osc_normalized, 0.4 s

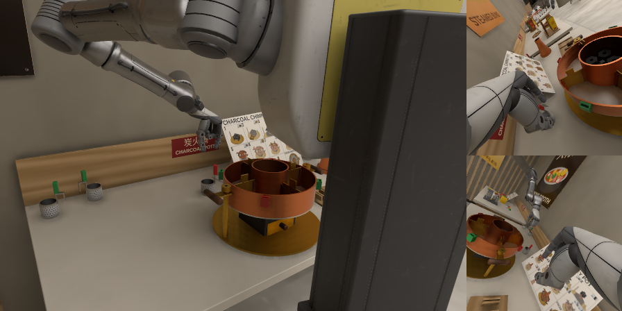R 546 -355 322, 12 41 -90, 24 87 43, 21, tips 14 25 134, 16 78 136, 7 47 80, -11 43 72. L 565 131 231, 0 1 -100, -48 88 1, 22, tips 14 -24 134, 16 -78 136, 7 -47 80, -11 -44 71. Base. Camera -453 364 577, 90 -28 -34, -28 -96 3

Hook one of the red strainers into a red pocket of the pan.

[0.004, 0.009, 0.001, 0.000, 0.000, 0.000, 0.60, 0.000, 0.000, 0.000, 0.000, 0.000, 0.000, 0.000, 0.000, 0.000, 0.000, 0.000, 0.000, 0.004, 0.009, -0.003, 0.000, 0.000, 0.000, 0.57, 0.000, 0.000, 0.000, 0.000, 0.000, 0.000, 0.000, 0.000, 0.000, 0.000, 0.000, 0.000, 0.459, 0.345, -0.255]
